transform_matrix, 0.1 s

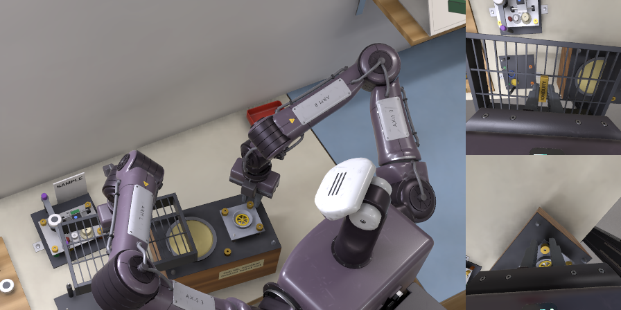R 390 -99 178, -1 0 -100, -93 -36 0, 21. L 485 214 246, 0 0 -100, -41 -91 0, 14. Base. Camera -234 713 1802, 38 -44 -82, -69 -72 7
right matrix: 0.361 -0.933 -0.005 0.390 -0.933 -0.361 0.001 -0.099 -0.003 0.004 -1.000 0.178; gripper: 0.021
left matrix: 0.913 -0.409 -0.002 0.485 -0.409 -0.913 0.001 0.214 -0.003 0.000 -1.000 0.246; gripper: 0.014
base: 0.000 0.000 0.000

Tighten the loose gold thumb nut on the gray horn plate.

right matrix: 0.361 -0.933 -0.005 0.385 -0.933 -0.361 -0.001 -0.083 -0.001 0.005 -1.000 0.177
left matrix: 0.913 -0.409 -0.003 0.485 -0.409 -0.913 0.000 0.215 -0.002 0.001 -1.000 0.247; gripper: 0.000
